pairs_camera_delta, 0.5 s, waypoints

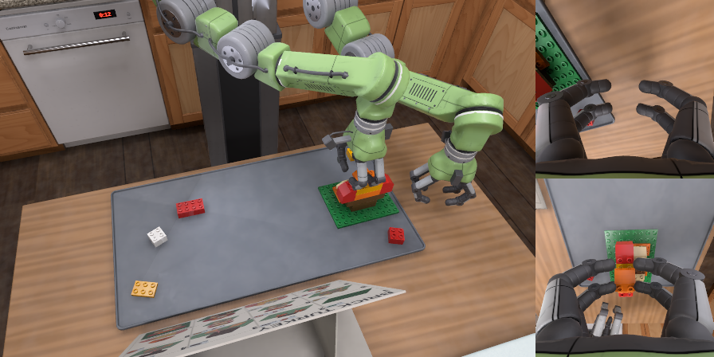R 193 -7 893, -1 65 76, -29 -73 62, 21, tips 18 -19 131, 18 19 131, -18 20 131, -18 -20 131. L 391 44 949, -1 64 76, 99 10 -7, 34, tips 18 25 130, 18 -25 131, -18 -25 131, -18 25 131. Base. Camera 806, 0 -65 -76

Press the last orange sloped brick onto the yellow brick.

R: position x=+2 y=+11 z=+15 rotation rx=-0.1 ry=+0.1 rz=-0.3 grip=+1 thumb thumb_x=+0 thumb_y=+0 thumb_z=+0 index index_x=+0 index_y=+0 index_z=+0 middle middle_x=+0 middle_y=-8 middle_z=-4 ring ring_x=+0 ring_y=+6 ring_z=-3 | L: position x=+0 y=+0 z=+0 rotation rx=-0.1 ry=+0.7 rz=+0.6 grip=-1 thumb thumb_x=+0 thumb_y=+1 thumb_z=+0 index index_x=+0 index_y=+0 index_z=+0 middle middle_x=+0 middle_y=+0 middle_z=-1 ring ring_x=+0 ring_y=+0 ring_z=+0 | base forward=+0 left=+0 turn_left=+0.0
